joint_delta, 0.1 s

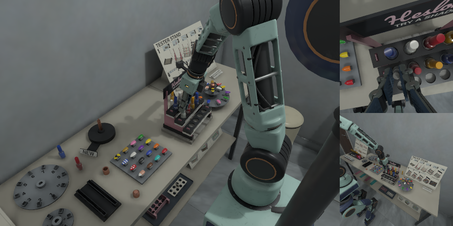R joints -7 16 -42 124 32 36 -62, 415 -196 150, 24 0 -97, 7 -100 2, 14. Torso joints 314. Base. Camera -22 472 796, 46 -60 -65, -79 -61 0

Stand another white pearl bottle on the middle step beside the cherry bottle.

R501500501501501499499509 B500500500
